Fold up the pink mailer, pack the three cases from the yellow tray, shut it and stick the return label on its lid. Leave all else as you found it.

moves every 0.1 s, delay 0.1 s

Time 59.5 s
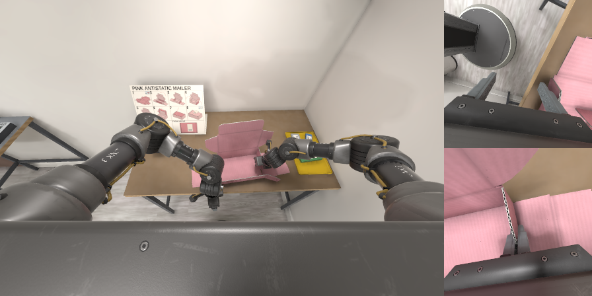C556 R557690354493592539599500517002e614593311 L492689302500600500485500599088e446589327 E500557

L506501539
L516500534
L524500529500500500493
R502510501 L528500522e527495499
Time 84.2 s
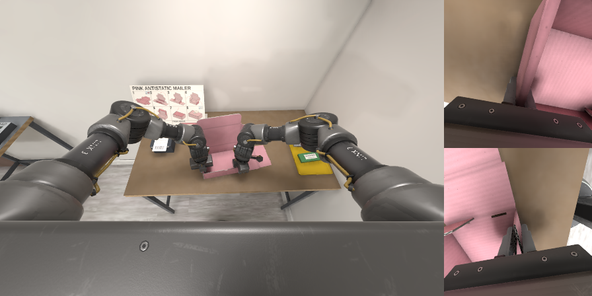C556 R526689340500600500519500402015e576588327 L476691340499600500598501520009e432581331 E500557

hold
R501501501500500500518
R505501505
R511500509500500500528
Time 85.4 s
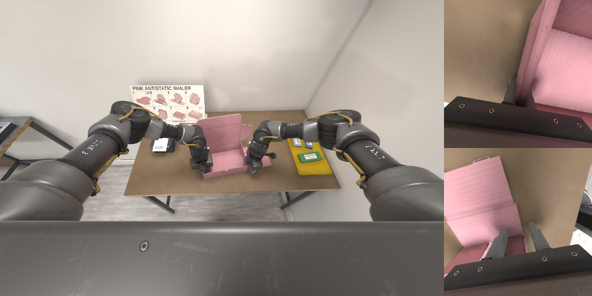C556 R545688344500600500519500402054e590584326 L476692340499600500598501520009e432581331 E500557

R541494512499500500530
R541495512499500500517
R543497511
R542499510
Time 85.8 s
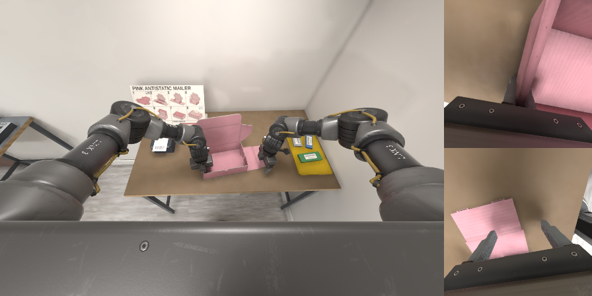C556 R561685348500600499519499402092e602580324 L476691340499600500598501520009e432581330 E500557

R538501508e520492493
R532501508
R523500505
R514500504
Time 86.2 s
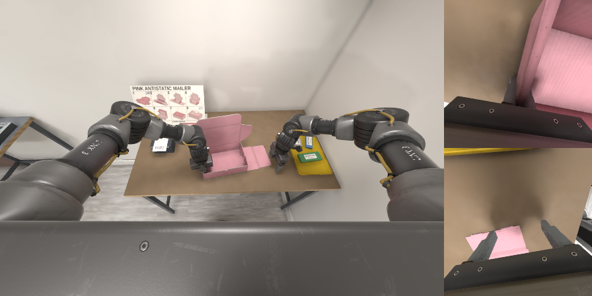C556 R575685351500600499519499402092e610577321 L476692340499600500598501520009e432581330 E500557

R507500503
R503501502
hold
hold
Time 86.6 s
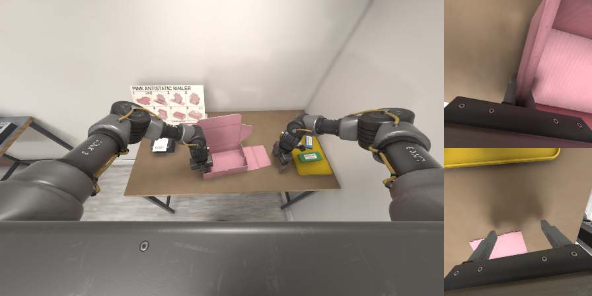C556 R579685352500600499519499402092e613576320 L476692340499600500598501520009e432581330 E500557

hold
R496506501500507500500
R492512501500514500500
R489515501500517500500
R489515502500516500500
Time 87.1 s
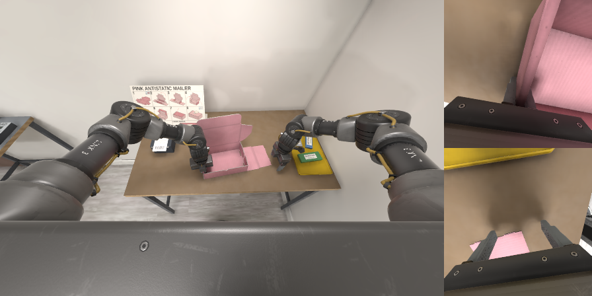C556 R578687352500600499510499401092e611579320 L476692340499600500598501520009e432581330 E500557

R492514501500511500500
R496512500
R496507500
R494504500
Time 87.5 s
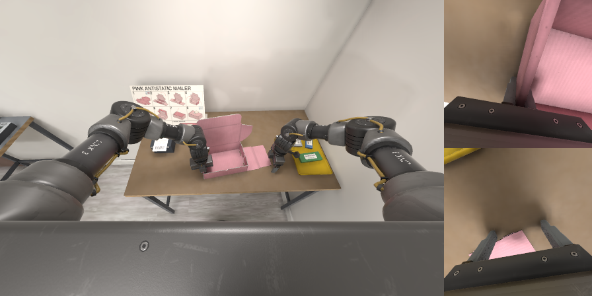C556 R575693352500600499494499400091e608584319 L476692340499600500598501520009e432581330 E500557

R492504500
R490503499
R492502499
R496499500
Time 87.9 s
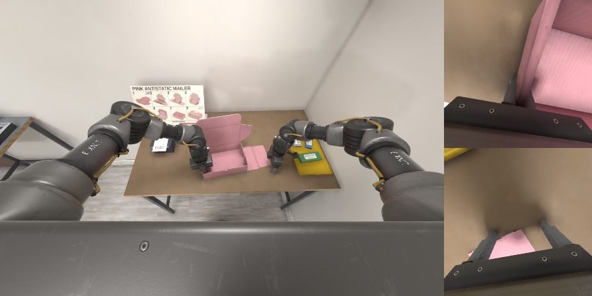C556 R573693352501600500494500400092e607584320 L476692340499600500598501520009e432581331 E500557

R496497500
R497496501
R500500502
R503505502
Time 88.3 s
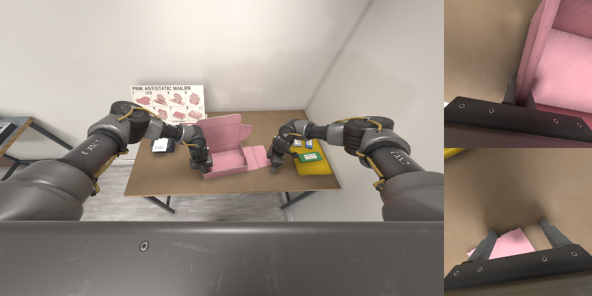C556 R573692351501600500493500400093e607584320 L476692340499600500598501520009e431581330 E500557

R500506501
R496503500
R495501500498500505500
R495498500498500510500
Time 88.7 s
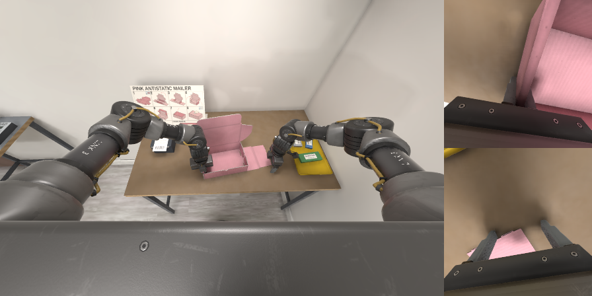C556 R573693352500600500494500400092e607584320 L476692340499600500598501520009e432581331 E500557

R495495500499499515500
R495492499502499518500e529495485
R493489499505498522500
R491487499508495525500
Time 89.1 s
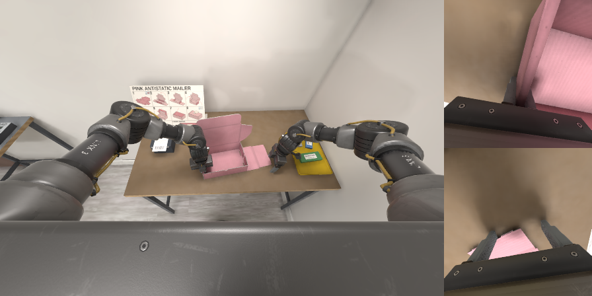C556 R572691351483599500493499400093e615583315 L476692340499600500598501520009e431581330 E500557

R488488499509490525500
R485492498509485523500
R481500495503484516500
R479508492497486508500
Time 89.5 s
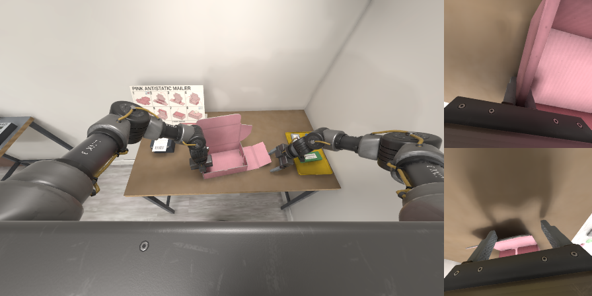C556 R569686351452587507503510401093e627584306 L475692340499600500598501520009e431581331 E500557

R476513490491488502500
R477515487489490499500
R486509493492494498500
R495504497
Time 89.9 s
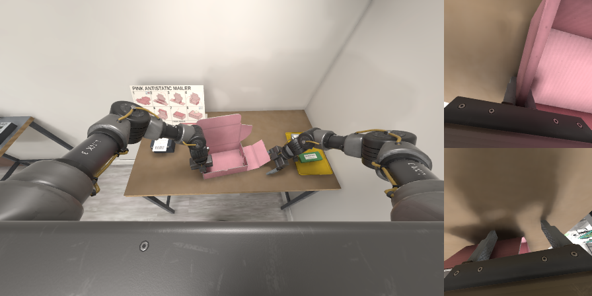C556 R562690347446584491519502402092e618588311 L476692340499600500598501520009e432581330 E500557

hold
hold
R496499498500500496500
R492495496501500493500
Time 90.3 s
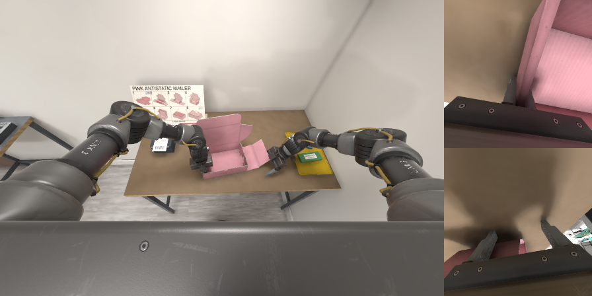C556 R560691346447584488521499402092e615588313 L476692340499600500598501520009e431581331 E500557

R490489496501499492500
R491484498501499493500
R489480498501500494500
R486478498502498495495
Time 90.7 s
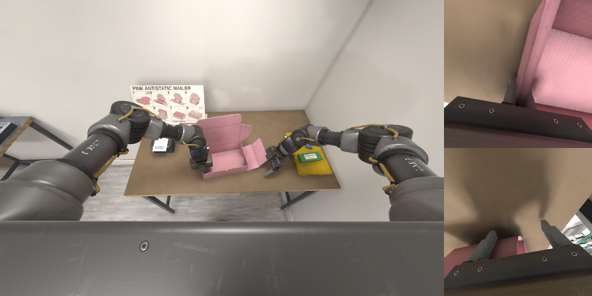C556 R558688345454588489520499402092e617584314 L476692340499600500598501520009e432581331 E500557

R487479500505491496500
R489482503509483496493
R491485507513474498500e493480513
R493488509516468499494
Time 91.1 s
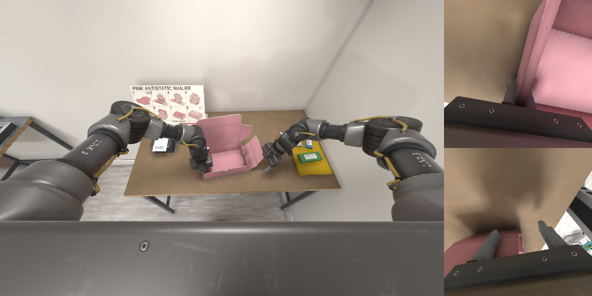C556 R553679344462592492531504405081e617579317 L476692340499600500598501520009e432581331 E500557

R494491511517466499500
R493493510517466500491
R491494511516466500500
R488496510515465500491
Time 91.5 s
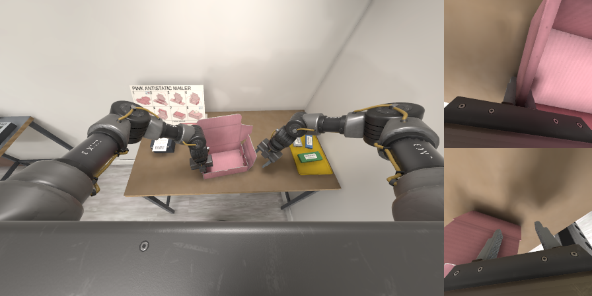C556 R550674348466594497570523432066e614572321 L476691340499600500598501520009e432581331 E500557

R486497510514465501500
R486498508513464502492
R486499507511463503500e483491511
R485500506508464504493
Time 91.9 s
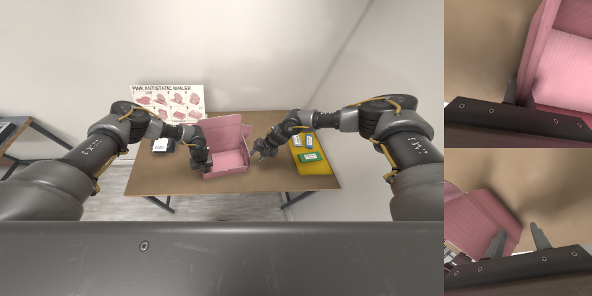C556 R545673351466594499592533479048e609569324 L476691340499600500598501520009e432581330 E500557

R484503504504475505500
R483506501502486505492
R485509499501494502500
R488512498501498498500
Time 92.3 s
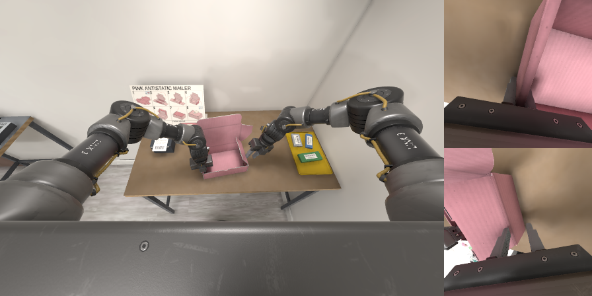C556 R539673353462592493590539517032e602567328 L476691340499600500598501520009e432581331 E500557

R491510499
hold
hold
R495506499
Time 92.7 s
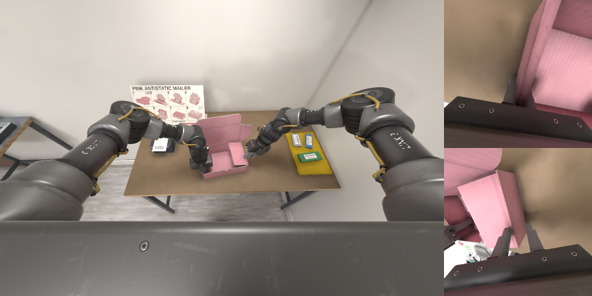C556 R537674353463593493591538519032e599568329 L475691340499600500598501520009e431581331 E500557

hold
hold
hold
hold
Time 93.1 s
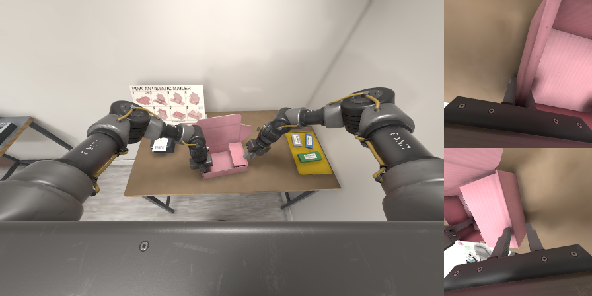C556 R537674353463593493591537519032e599568329 L475691340499600500598501520009e431581331 E500557

R490504498499501503508
R486502497498501505500
R485502496
R488503498499501500500
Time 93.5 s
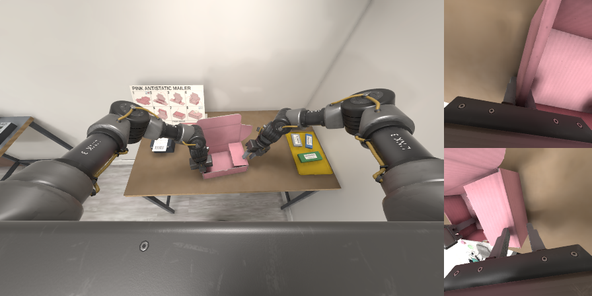C556 R535674352461592493590540519036e599569328 L475691340499600500598501520009e431581331 E500557

R491503498500501496500
R494504499501501492500
R496504500502501487500
R498505501503501484500
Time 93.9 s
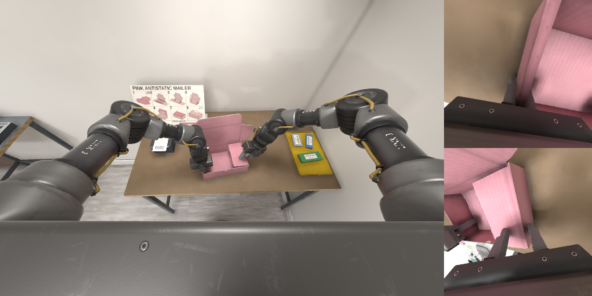C556 R531675351462592492590539518040e596569330 L476691340499600500598501520009e432581331 E500557

R499506501504500482500
R500507501504500481497
R501508502503500483500
R502510502503500486494
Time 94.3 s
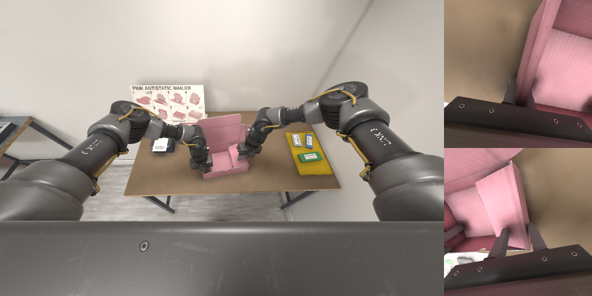C556 R531677351486599497597514520040e583567333 L476691340499600500598501520009e432581331 E500557

R503514502e485515498
R502519501500500498497e498523494
R503524501
R503525501
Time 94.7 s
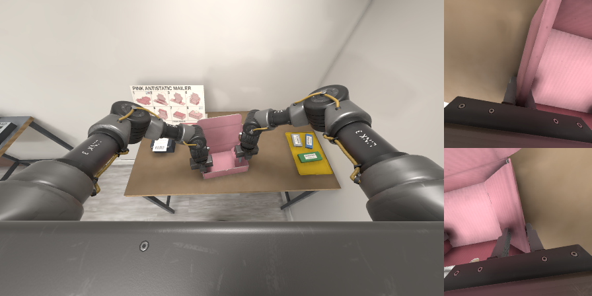C556 R532681351498600500598502520033e576572334 L476692340499600500598501520009e432581331 E500557

R502524502500501498500
R502521501501501497500
R502514501
R502506501500500499485
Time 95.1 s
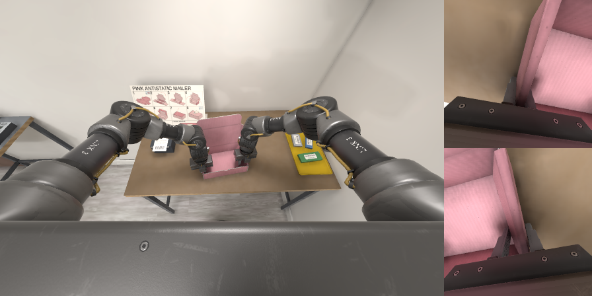C556 R532690351499600500598501519032e573578331 L476692340499600500598501520009e432581331 E500557

R506502502
R509501503
hold
R505502502500500498490
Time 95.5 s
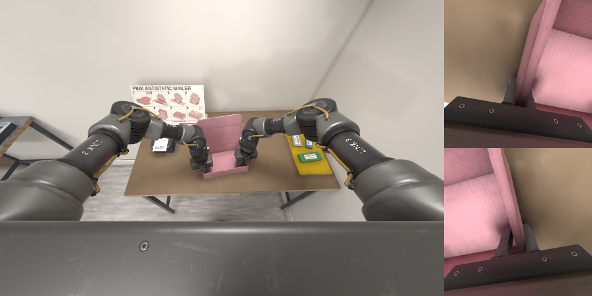C556 R533690351499600500598501520021e574579331 L476692340499600500598501520009e432581331 E500557

R504502502500500498490
R502503502500500499492
R501503501500500499493
R500503501500500499495
